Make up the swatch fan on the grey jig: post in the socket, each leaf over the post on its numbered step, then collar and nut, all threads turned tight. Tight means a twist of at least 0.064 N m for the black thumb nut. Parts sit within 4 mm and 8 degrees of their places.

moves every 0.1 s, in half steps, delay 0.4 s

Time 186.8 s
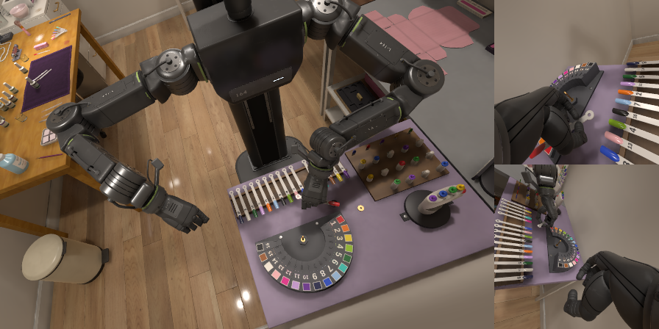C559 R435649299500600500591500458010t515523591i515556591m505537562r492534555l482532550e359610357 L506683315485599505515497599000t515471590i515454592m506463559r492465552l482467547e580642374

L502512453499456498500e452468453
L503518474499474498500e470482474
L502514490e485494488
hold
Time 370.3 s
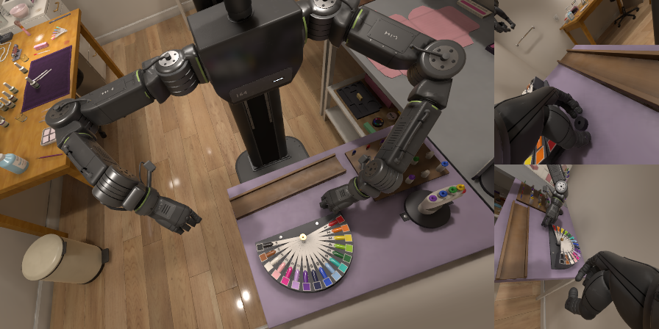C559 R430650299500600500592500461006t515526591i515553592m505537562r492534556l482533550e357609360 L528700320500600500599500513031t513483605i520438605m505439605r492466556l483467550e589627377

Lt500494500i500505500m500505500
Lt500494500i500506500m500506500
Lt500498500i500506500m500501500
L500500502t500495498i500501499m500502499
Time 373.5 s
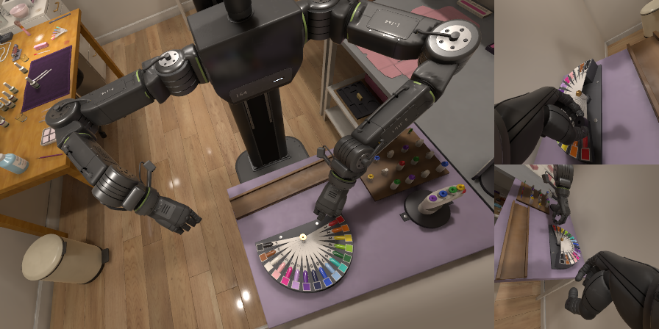C559 R430650299500600500592500461006t515526591i515553592m505537562r492534556l482533550e357609360 L517680309500600500554500584015t513475605i520447605m506447605r491465547l482465543e587611372

L467500469500422502500e415494437
L467500469500422500500e403470434
L466500471498422500500e393452435
L468500471498424500500e392460445
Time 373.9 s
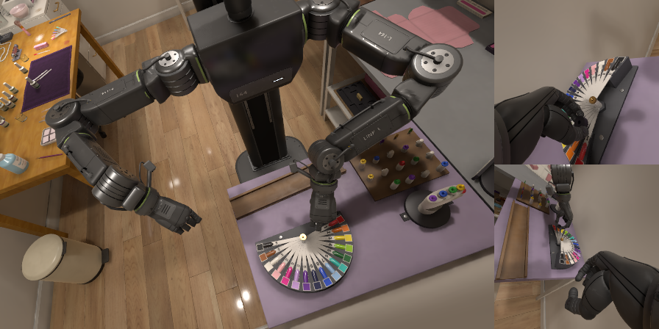C559 R430650299500600500592500461006t515526591i515553592m505537562r492534556l482533550e357609360 L511680302500600499510501599015t513475605i520447605m506447605r491465547l482465543e579618364

L472502472498432500500t500487496m499507497r500499500e392460454
L480510480500450500500e415474470
L488516489498472500500e443484481
L497512497498488500500
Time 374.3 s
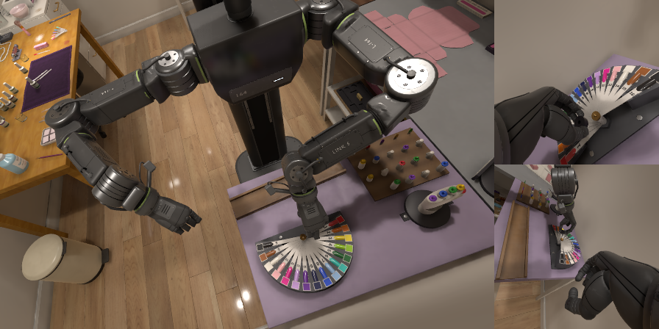C559 R430650299500600500592500461006t515526591i515553592m505537562r492534556l482533550e357609360 L504680296500600498464502593015t513475605i520447605m506447605r491465547l482465543e564615353

hold
hold
L501500504
hold
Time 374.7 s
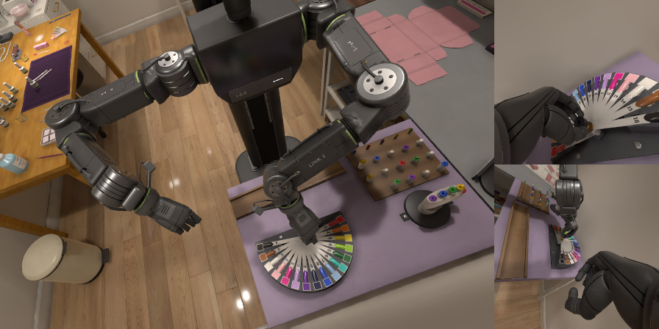C559 R430650299500600500592500461006t515526591i515553592m505537562r492534556l482533550e357609360 L501682293500600498440502580015t513474605i519447605m505447605r491464547l482465543e549610347

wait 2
L500500502e492492500
Le486486497
L500502502
L501502502e488488497
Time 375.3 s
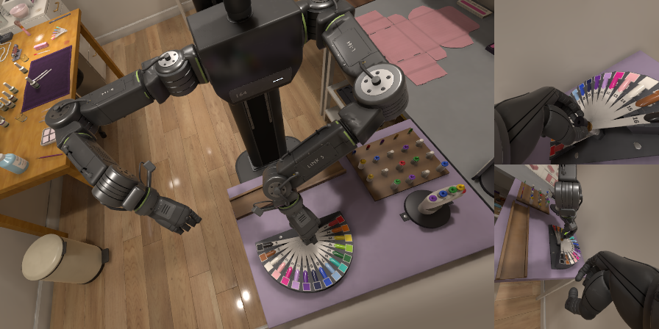C559 R430650299500600500592500461006t515526591i515553592m505537562r492534556l482533550e357609360 L501683293501600497439502579015t513474605i519447605m505447605r491464547l482465543e548610347

Re500502498 L501506502e488488497
L501506502500500502500e488484499
Re500506498 L501506502e488490499
L501502502e490494498
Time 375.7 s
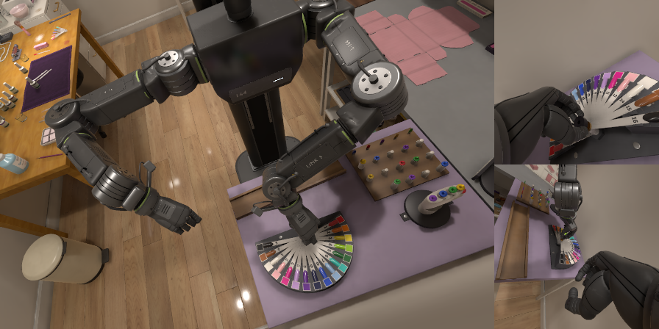C559 R430650299500600500592500461006t515526591i515553592m505537562r492534556l482533550e357609360 L501683293501600497439502579015t513474605i519447605m505447605r491464547l482465543e546608347

L501500502
hold
hold
hold
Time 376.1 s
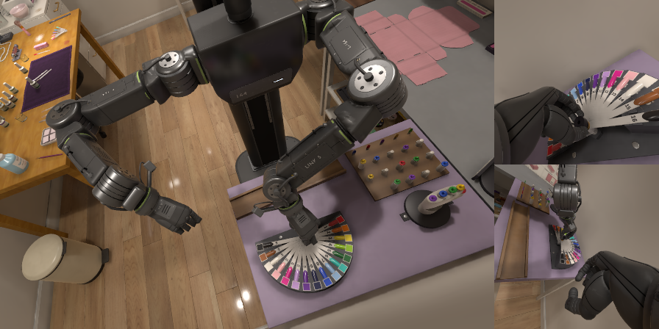C559 R430650299500600500592500461006t515526591i515553592m505537562r492534556l482533550e357609360 L501684293500600497439502579015t513474605i519447605m505447605r491464547l482465543e545605346

hold
L501500502500546500500t501485496i499508498
L501502502502592500500m500508497e579516520
L503502505502624500500t501485495e615538536
L505502505500634500500
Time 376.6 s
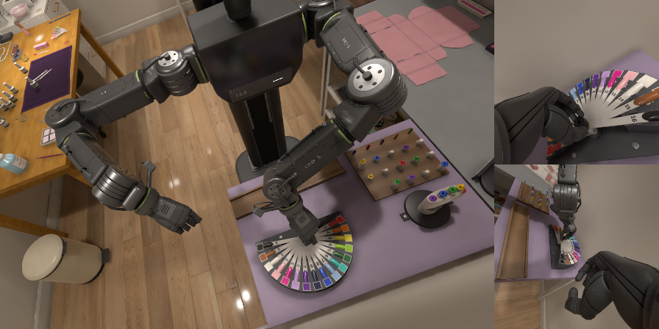C559 R430650299500600500592500461006t515526591i515553592m505537562r492534556l482533550e357609360 L501685293500600497439502579015t513474605i519447605m505447605r491464547l482465543e544605346

L505502505500638502500t501484495
L501502504500634502500i499508497
L501502502500614502500
L503500497497590503500
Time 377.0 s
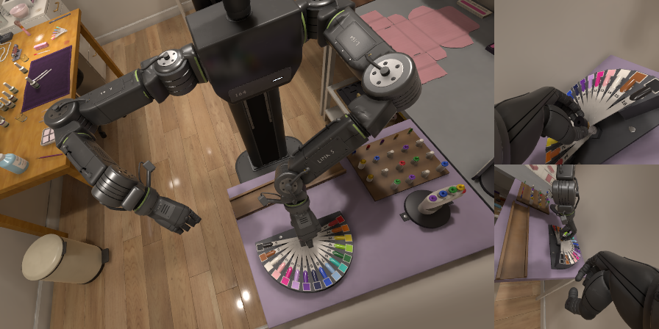C559 R430650299500600500592500461006t515526591i515553592m505537562r492534556l482533550e357608360 L500685293499600499477501597014t513474605i520448605m505447605r491464547l482465543e555606349

L503498495495572503500
L503500497497568503500
L502500500500584502500
L503500503501604502500
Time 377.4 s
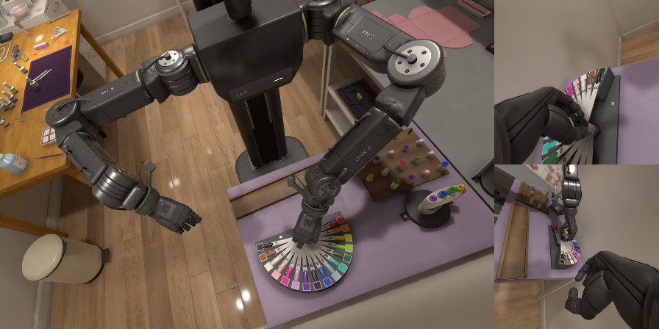C559 R430650299500600500592500461006t515526591i515553592m505537562r492534556l482533550e357609360 L501685294499600501553499585014t513474605i520448605m505447605r491464547l482465543e564603353

L501500504501622502500e444588484
L501500504501630502500
L499500504501604504500
L499500506501560504500
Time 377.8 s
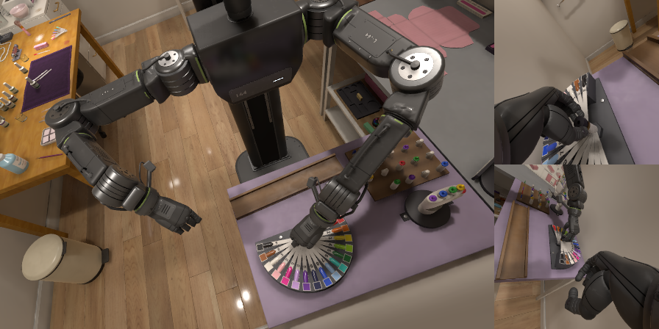C559 R430650299500600500592500461006t515526591i515553592m505537562r492534556l482533550e357609360 L501685292499600500585500553014t513475605i520448605m505447605r491464547l482465543e567612355

hold
hold
hold
hold
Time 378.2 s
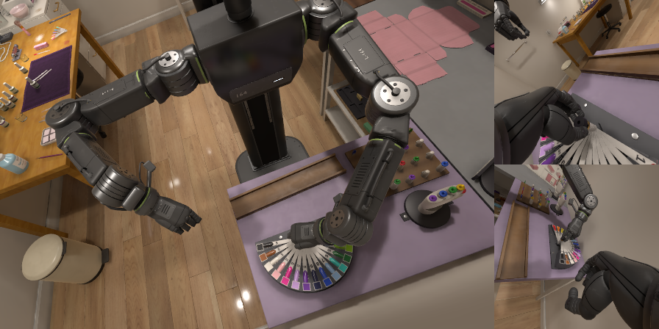C559 R430650299500600500592500461006t515526591i515553592m505537562r492534556l482533550e357609360 L501685292500600501599501485014t513474605i520448605m505447605r491464547l482465543e555624351

L500500502500498500500t502486496i499507498m500506498
L500500502500496500500t501494498i500503499m500503499
Lt500501500i500499500m500499500
L501500502498488500500
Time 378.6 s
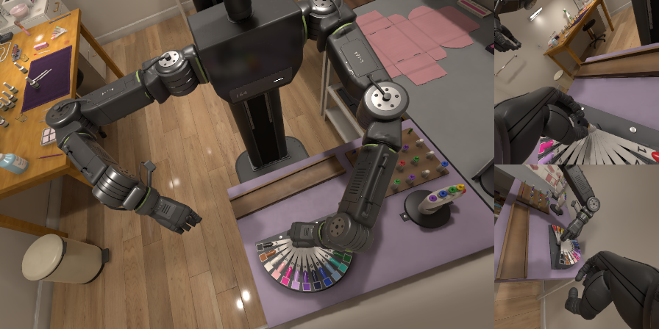C559 R430650299500600500592500461006t515526591i515553592m505537562r492534556l482533550e357609360 L501685293499600502597502476014t512474605i520448605m505447605r491464547l482465543e552625350

L501498502499450498500t500501500i500498500m500498500e550486515
L501498502499410498500t500502500i500498500m500498500
L501496504498382500500t500504500i500496500m500496500e587444531
L499496504498376501500t500505500i500495500m500496500r500500503l500500502e554404516
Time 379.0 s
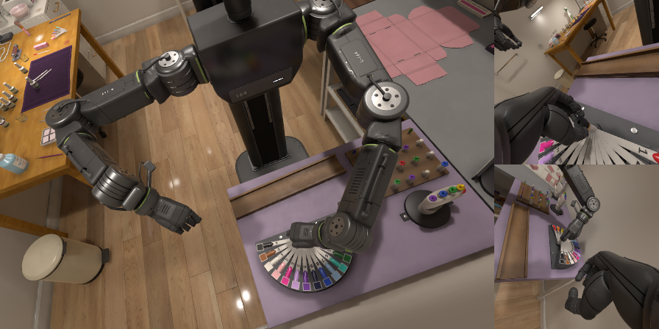C559 R430650299500600500592500461006t515526591i515553592m505537562r492534556l482533550e357609360 L501685293499600502597502477016t513476605i521447605m505447605r491464547l482465543e552625350

L499496506497392503500t500503500r500501503l500501502
L499496506497414503500m500498500r500502506l500502505
L500496506499432504500l500501503e456400487
L501496504501438502500r500500503e473450493
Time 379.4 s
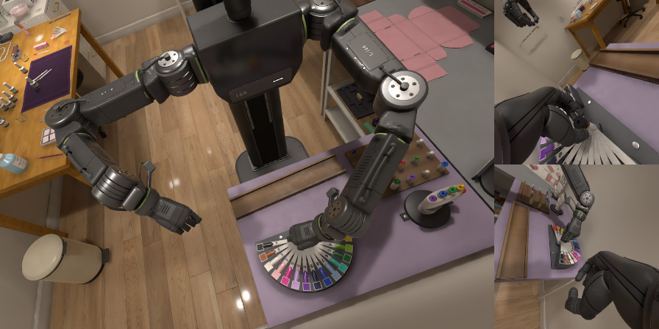C559 R430650299500600500592500461006t515526591i515553592m505537562r492534556l482533550e357609360 L501685292501600501595499530023t512479605i520444605m505443605r491464547l482465543e566616354

L500500506502426500500r500500502l501500501e508518502
L501498502500402500500r500500502l501500501
L503496497496378501500l501500501
Re500500500 L501494494496368501500l500500501e470568482
